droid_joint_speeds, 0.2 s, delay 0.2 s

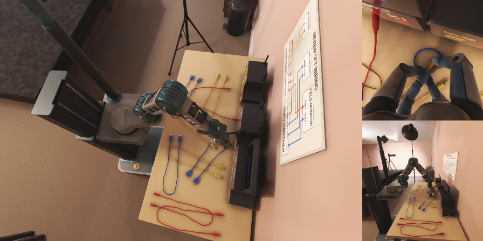R joints -11 29 31 115 -14 31 113, 590 -17 21, 10 18 -98, -56 -80 -21, 3, tips 0 -10 157, 46 0 157, 0 12 158, 8 0 142. Torso joints 574. Base. Camera 506 -336 1064, -13 36 -92, 99 11 -10

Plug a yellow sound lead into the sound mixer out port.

[0.00, 0.00, -0.20, -0.01, -0.03, 0.20, 0.06, 1.00, 0.000, -0.014, 0.010, 0.000, 0.000, 0.000, 0.000, 0.000, 0.000, 0.000, 0.000, 0.000, 0.000, 0.000, 0.000, 0.00]
